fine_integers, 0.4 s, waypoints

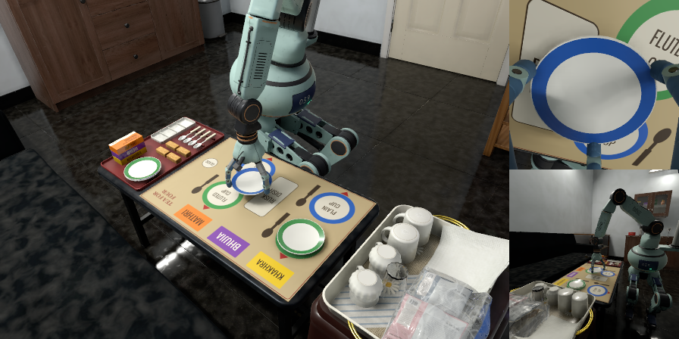R 140 -422 488, -1 -1 -100, -99 14 1, 122, tips 0 -71 148, 59 34 147, -59 34 147. Base. Camera 798 -1058 1240, -56 56 -62, 75 66 -8
13966,-42177,48815,20500,-23644,32,12200,0,-7050,14753,5944,3363,14750,-5921,3387,14684,0,0,0

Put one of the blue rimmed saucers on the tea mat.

27239,-37038,48595,23110,-21263,147,10770,0,-6370,14865,4881,2827,14859,-4756,2742,14835,3,5,3
